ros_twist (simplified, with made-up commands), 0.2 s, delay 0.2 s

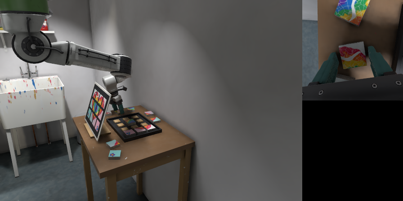R 898 136 22, 27 -6 -96, -22 -98 0, 64. Base. Camera -35 -734 525, 79 52 -32, 55 -84 1

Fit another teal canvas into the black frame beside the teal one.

twist: {linear: {x: 0.000, y: 0.000, z: 0.000}, angular: {x: 0.00, y: 0.00, z: 0.00}}
gripper: {position: 0.041}
cmd_vel: {linear: {x: 0.000, y: 0.000}, angular: {z: 0.00}}
